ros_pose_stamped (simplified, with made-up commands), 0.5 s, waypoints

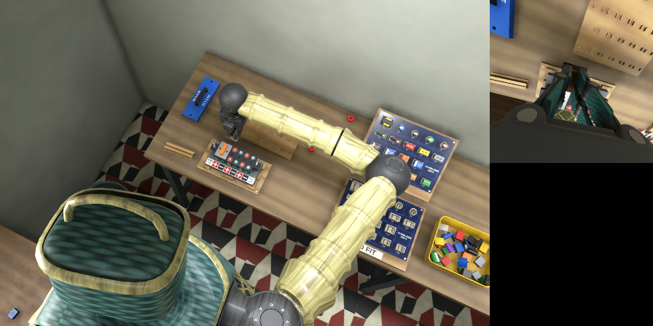R 637 64 927, 1 0 -100, -7 -100 0, 11. Base. Camera 64 -168 2269, 33 11 -94, 34 -94 1
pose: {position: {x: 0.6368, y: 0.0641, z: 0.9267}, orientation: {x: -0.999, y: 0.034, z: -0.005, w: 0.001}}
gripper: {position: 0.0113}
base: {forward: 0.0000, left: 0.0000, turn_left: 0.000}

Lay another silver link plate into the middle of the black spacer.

pose: {position: {x: 0.5666, y: 0.0348, z: 0.9197}, orientation: {x: -0.999, y: 0.049, z: 0.000, w: 0.000}}
gripper: {position: 0.0005}
base: {forward: -0.0001, left: 0.0000, turn_left: 0.000}
